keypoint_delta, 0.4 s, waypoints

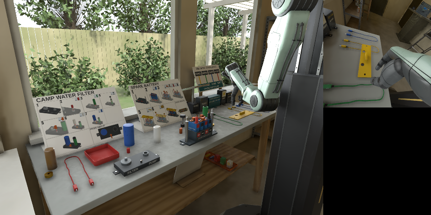R 502 358 1294, -15 98 17, 96 10 26, 16, tips 19 31 149, 20 81 150, 8 52 89, -14 48 80. Base. Camera 481, 0 28 96, 100 1 0

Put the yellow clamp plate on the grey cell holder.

R517517512525491554517492524t500500500i500500500m500500500r500500500 B500500500
